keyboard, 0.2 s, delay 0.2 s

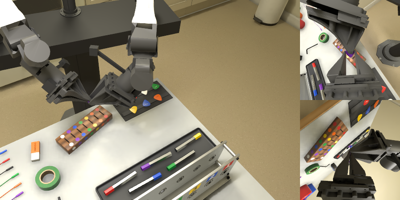R -144 606 518, 75 56 -36, 66 -70 27, 1. L -132 601 516, -64 73 -26, -16 20 97, 26. Camera 709, 5 76 65, 100 -6 0

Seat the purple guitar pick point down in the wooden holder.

R> x1 L> d1 w1 z10
